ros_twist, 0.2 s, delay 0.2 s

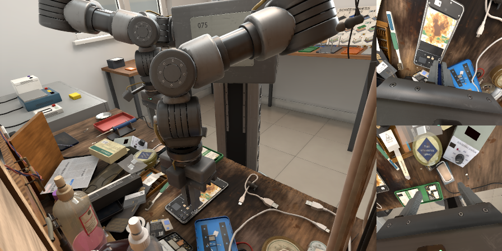R 370 -140 92, 0 0 -100, -41 -91 0, 88. L 590 44 43, 0 0 -100, 27 96 0, 8. Base. Camera 912 215 425, -80 -39 -47, -38 92 -11

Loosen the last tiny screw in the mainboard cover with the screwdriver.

right_twist: {linear: {x: 0.000, y: 0.000, z: 0.000}, angular: {x: 0.00, y: 0.00, z: 0.00}}
right_gripper: {position: 0.088}
left_twist: {linear: {x: -0.001, y: 0.002, z: -0.002}, angular: {x: -0.02, y: -0.03, z: -2.10}}
left_gripper: {position: 0.000}
cmd_vel: {linear: {x: 0.000, y: 0.000}, angular: {z: 0.00}}
